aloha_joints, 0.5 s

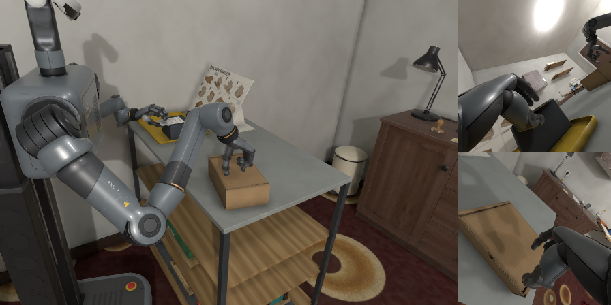R joints 33 23 -30 117 24 -101 30, 550 -74 943, -8 -7 -99, 95 31 -10, 35, tips 17 11 123, 27 82 125, 6 44 75, -13 40 66. L joints -34 19 51 107 134 -71 -84, 335 483 902, 80 -36 -48, -44 20 -88, 28, tips 16 -24 124, 26 -69 125, 6 -69 125, -13 -40 67. Torso joints 619. Base. Camera 307 -894 1447, 23 86 -46, 97 -23 5
[-0.596, 0.328, 0.895, 1.874, 2.346, -1.235, -1.460, 0.29, 0.016, -0.024, 0.124, 0.026, -0.069, 0.125, 0.006, -0.069, 0.125, -0.013, -0.040, 0.067, 0.569, 0.398, -0.532, 2.039, 0.415, -1.758, 0.530, 0.37, 0.017, 0.011, 0.123, 0.027, 0.082, 0.125, 0.006, 0.044, 0.075, -0.013, 0.040, 0.066, 0.619, 0.000, 0.000, 0.000]

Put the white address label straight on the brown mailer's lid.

[-0.595, 0.327, 0.895, 1.871, 2.345, -1.236, -1.462, 0.30, 0.016, -0.024, 0.124, 0.025, -0.069, 0.125, 0.006, -0.069, 0.125, -0.013, -0.040, 0.067, 0.745, 0.462, -0.415, 1.775, 0.762, -1.708, 0.084, 0.26, 0.017, 0.017, 0.123, 0.026, 0.072, 0.125, 0.006, 0.044, 0.074, -0.013, 0.040, 0.066, 0.619, 0.000, 0.000, 0.000]
